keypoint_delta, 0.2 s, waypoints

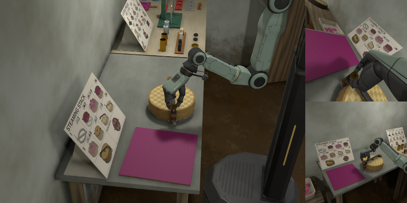R 99 1092 1435, 0 100 0, -90 0 -43, 12, tips 20 35 149, 21 79 150, 9 54 76, -14 51 67. Base. Camera 1214, 0 60 80, 100 0 0

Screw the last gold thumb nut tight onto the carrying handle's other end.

R500501500489500495511500505t501512497i501488497m500500500r500500500 B500500500
